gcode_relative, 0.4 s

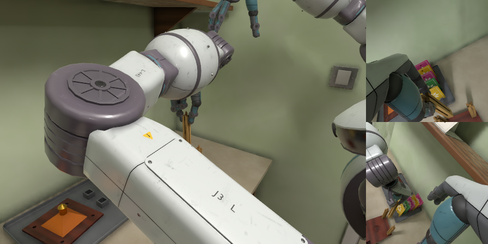R 598 -418 1398, 0 0 -100, 82 57 0, 119, tips 21 -14 152, 30 130 154, 6 130 155. L 677 -253 1121, -6 -7 -100, -100 0 6, 6, tips 21 -38 153, 24 -72 155, 9 -55 79. Base. Camera 283 418 1411, 48 -80 -37, -85 -53 4

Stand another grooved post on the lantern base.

T2 G91 G1 X-81.0 Y-42.9 Z-7.6 A-1.3 B1.2 C-0.3 S0.0
